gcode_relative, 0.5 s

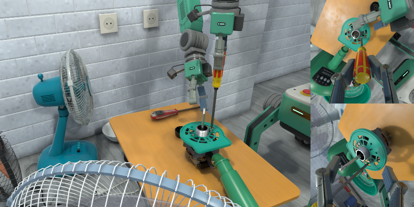R 495 -142 410, 29 64 -71, -73 -33 -60, 81. L 483 -85 559, -2 0 -100, -73 -68 1, 24. Base. Camera 936 429 788, -40 -79 -46, -89 46 0

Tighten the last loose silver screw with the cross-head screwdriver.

T2 G91 G1 X-1.8 Y-0.9 Z-0.5 A-0.2 B-0.5 C63.8 S0.0
